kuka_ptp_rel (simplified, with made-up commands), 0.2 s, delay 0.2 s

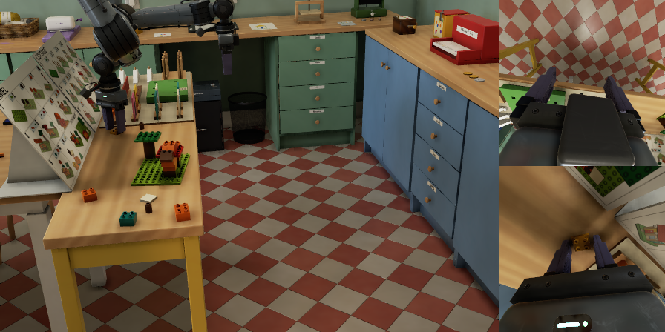R joints 31 24 -102 106 -63 -61 112, 118 -67 781, 0 -1 -100, -78 63 -1, 43. L joints 12 -2 -10 88 3 -100 8, 495 170 894, 0 0 -100, 0 -100 0, 94. Torso joints 554. Base. Camera 416 -1845 1389, 6 91 -40, 100 -9 -4

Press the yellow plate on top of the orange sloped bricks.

R: PTP_REL {A1 0.00, A2 -0.05, A3 -0.08, A4 -0.14, A5 0.26, A6 0.04, A7 -0.21}
